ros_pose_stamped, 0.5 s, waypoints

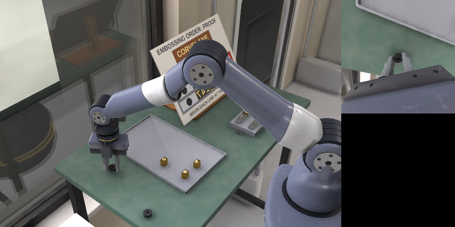R 658 19 27, 1 0 -100, -98 -22 -1, 25. Base. Camera 212 780 874, 25 -76 -60, -95 -30 -2
pose: {position: {x: 0.6584, y: 0.0191, z: 0.0272}, orientation: {x: -0.781, y: 0.625, z: -0.003, w: 0.002}}
gripper: {position: 0.0245}
base: {forward: 0.0000, left: 0.0000, turn_left: 0.000}

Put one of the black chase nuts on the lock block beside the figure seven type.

pose: {position: {x: 0.5698, y: -0.0521, z: 0.0765}, orientation: {x: -0.788, y: 0.616, z: -0.003, w: 0.000}}
gripper: {position: 0.0186}
base: {forward: -0.0001, left: 0.0000, turn_left: 0.000}
